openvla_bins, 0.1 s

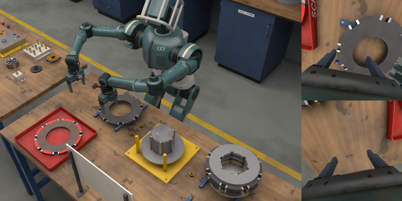R -463 -87 2178, 3 73 68, -66 53 -54, 91. L -242 40 2032, 4 75 67, 65 -52 55, 91. Base. Camera 1490, -3 -74 -68

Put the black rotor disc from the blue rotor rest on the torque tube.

128 128 128 128 128 128 211 128 128 128 128 128 128 211 121 141 128
